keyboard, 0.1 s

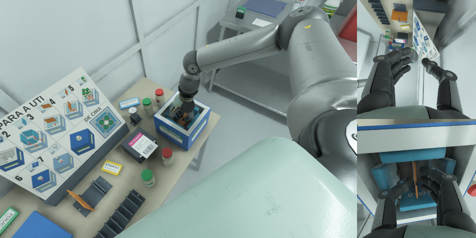R 15 670 476, -11 99 6, -82 -12 56, 15, tips 0 -17 145, 23 16 147, 0 15 147, -23 16 147. L -595 375 14, 39 70 59, -84 0 55, 23, tips 0 21 145, 23 -20 146, 0 -20 146, -23 -20 146. Base. Camera 786, 0 82 57, 100 0 0

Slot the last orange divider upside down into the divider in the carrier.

R> r19 L> x4 thumb 0 -4 -1 index 0 1 0 middle 0 1 0 ring 0 1 0
